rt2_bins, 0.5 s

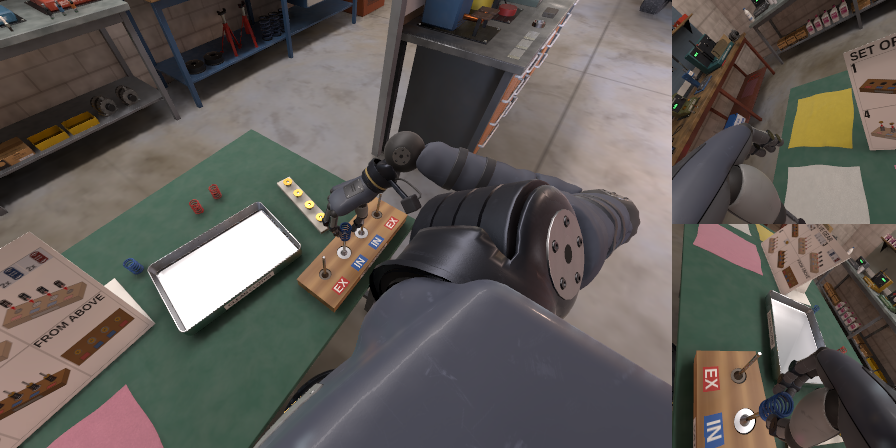R 308 -340 150, 1 3 -100, 61 79 3, 21, tips 16 27 124, 23 63 125, 7 63 125, -10 43 56, -22 42 51. L 370 560 341, 0 0 -100, -82 -57 0, 96, tips 15 12 123, 21 -106 124, 4 -106 125, -13 -107 122, -28 -104 102. Base. Head -50 55. Camera 97 -56 674, 37 -44 -82, -77 -64 0

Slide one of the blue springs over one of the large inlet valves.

0 128 128 94 128 128 128 237 128 128 128 128 128 128 128 128 128 128 128 128 128 128 128 128 128 128 128 128 128 0 128 128 128 128 128 128 128 128 128 128 128 128 128 128 128 128 128 128 128 128
